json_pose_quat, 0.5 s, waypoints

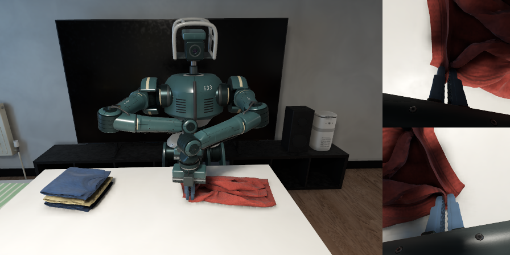R 359 -39 867, 21 -3 -98, -13 -99 1, 6. L 488 -35 867, -10 1 -99, 12 99 -1, 6. Base. Camera 1196 -48 1373, -94 3 -33, 3 100 -1
{"right": {"position": [0.359, -0.039, 0.867], "rotation": [0.010, 0.992, -0.065, 0.109], "gripper": 0.006}, "left": {"position": [0.488, -0.035, 0.867], "rotation": [0.051, -0.062, -0.997, 0.000], "gripper": 0.006}, "base": [0.000, 0.000, 0.000]}

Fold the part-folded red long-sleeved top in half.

{"right": {"position": [0.360, -0.034, 0.871], "rotation": [0.013, 0.992, -0.068, 0.105], "gripper": 0.008}, "left": {"position": [0.489, -0.029, 0.870], "rotation": [0.053, -0.067, -0.996, -0.003], "gripper": 0.007}, "base": [-0.001, 0.000, 0.000]}
